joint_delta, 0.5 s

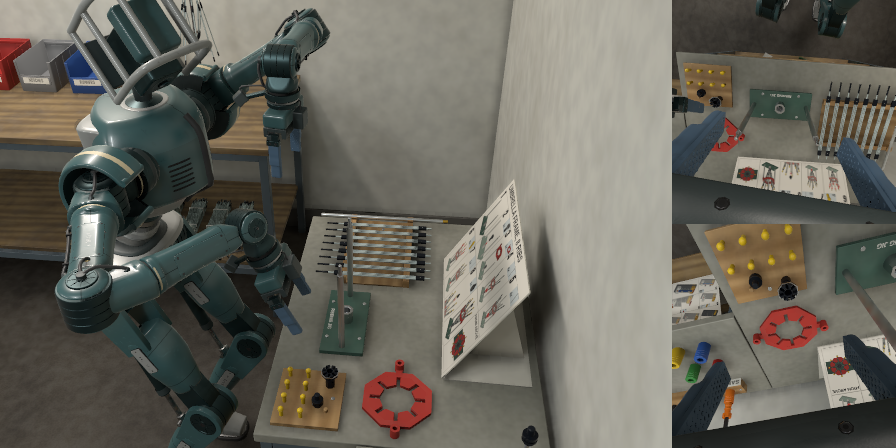R joints 92 65 -91 126 -110 75 -126, 448 -232 241, 42 7 -91, -19 98 -1, 104. L joints 124 13 -88 93 -55 97 -96, 353 -17 443, 0 -1 -100, -1 100 -1, 103. Torso joints 372. Base. Camera 828 -1162 1149, -25 78 -58, 95 30 -2

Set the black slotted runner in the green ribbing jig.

R406424418434355404574449 L448647498585526371676487 T498 B500500500
